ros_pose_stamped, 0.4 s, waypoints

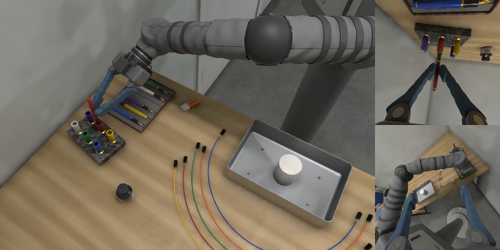R 347 -69 438, 46 58 -67, 46 -80 -38, 124. L 785 93 122, 77 43 -47, -48 88 1, 10. Camera 666 651 836, -12 -53 -84, -97 23 0
right_pose: {position: {x: 0.3470, y: -0.0686, z: 0.4381}, orientation: {x: -0.900, y: -0.165, z: -0.303, w: 0.266}}
right_gripper: {position: 0.1240}
left_pose: {position: {x: 0.7851, y: 0.0933, z: 0.1222}, orientation: {x: -0.211, y: 0.830, z: 0.132, w: 0.499}}
left_gripper: {position: 0.0096}

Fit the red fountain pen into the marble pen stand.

left_pose: {position: {x: 0.7851, y: 0.0931, z: 0.1106}, orientation: {x: -0.211, y: 0.830, z: 0.132, w: 0.499}}
left_gripper: {position: 0.0078}
